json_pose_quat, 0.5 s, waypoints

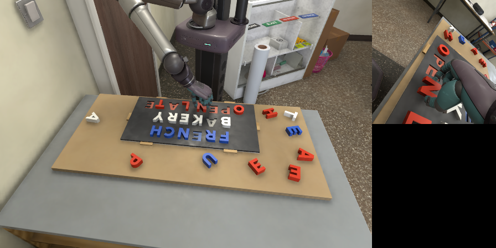R 358 170 48, 0 0 -100, -38 92 0, 23, tips 15 20 124, 15 71 125, 7 45 62, -10 43 56, -22 42 51. Base. Camera 1029 491 682, -60 -36 -71, -50 86 -2
{"arm": {"position": [0.358, 0.170, 0.048], "rotation": [0.002, 0.195, -0.981, 0.000], "gripper": 0.023, "thumb": [0.015, 0.020, 0.124], "index": [0.015, 0.071, 0.125], "middle": [0.007, 0.045, 0.062], "ring": [-0.010, 0.043, 0.056], "little": [-0.022, 0.042, 0.051]}, "base": [0.000, 0.000, 0.000]}

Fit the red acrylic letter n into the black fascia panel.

{"arm": {"position": [0.358, 0.170, 0.043], "rotation": [0.001, 0.196, -0.981, 0.000], "gripper": 0.008, "thumb": [0.017, 0.030, 0.123], "index": [0.016, 0.061, 0.123], "little": [-0.021, 0.041, 0.051]}}
